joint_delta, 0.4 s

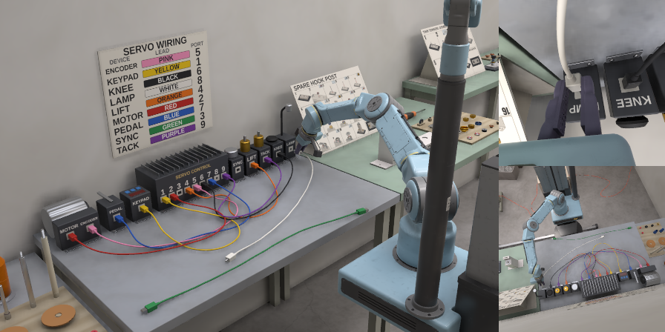R joints 39 72 45 54 -56 44 -14, 788 -266 852, 50 0 -86, 0 100 0, 16. Torso joints 501. Base. Camera -606 1180 1705, 69 -59 -41, -66 -75 -3

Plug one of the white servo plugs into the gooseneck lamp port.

R479520503442504531467484 B500500500
